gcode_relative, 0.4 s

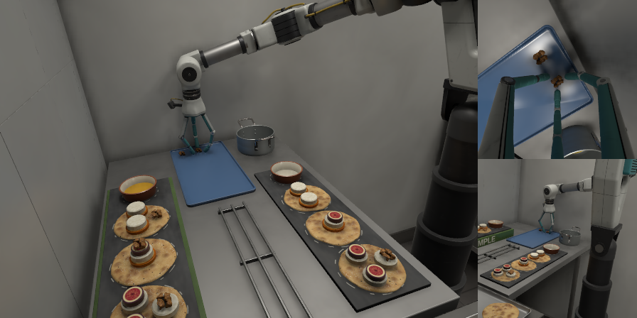R 542 -602 17, 0 -10 -99, -91 -40 4, 38, tips 0 -25 199, 22 12 199, -22 13 199. Base. Camera 757 447 499, -30 -84 -45, -93 37 -7

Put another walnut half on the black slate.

G91 G1 X0.0 Y0.0 Z0.0 A0.0 B0.0 C0.0 S7.7
M100 (thumb) 0.0 6.6 -0.9
M100 (index) -6.7 -3.1 -0.4
M100 (middle) 5.5 -3.9 -0.8
